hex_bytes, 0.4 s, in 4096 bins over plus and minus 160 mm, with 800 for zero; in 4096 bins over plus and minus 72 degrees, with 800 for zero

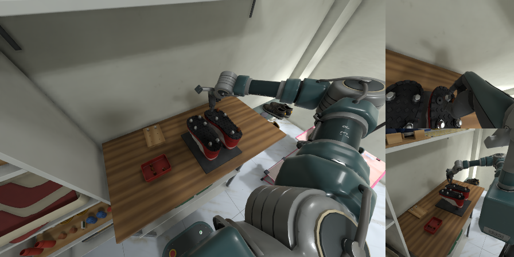R 99 451 540, 0 100 0, -11 0 99, 5, tips 16 31 124, 16 58 126, 7 45 63, -10 43 56, -22 42 51. Base. Head -30 49. Camera 678, 0 76 65, 100 0 0

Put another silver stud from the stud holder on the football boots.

80B8218EE800800800FFF7F77F2805800800800800800800800800800800800800800800800800800
